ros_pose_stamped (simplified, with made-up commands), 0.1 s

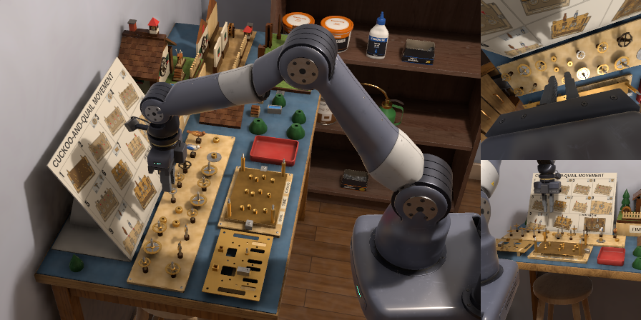R 582 -163 127, -1 0 -100, -24 -97 0, 17. Camera 461 956 1160, -3 -76 -65, -100 3 0
pose: {position: {x: 0.5821, y: -0.1629, z: 0.1272}, orientation: {x: 0.993, y: -0.120, z: -0.003, w: 0.001}}
gripper: {position: 0.0174}

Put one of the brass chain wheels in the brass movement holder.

pose: {position: {x: 0.5834, y: -0.1567, z: 0.1255}, orientation: {x: 0.993, y: -0.120, z: -0.003, w: 0.001}}
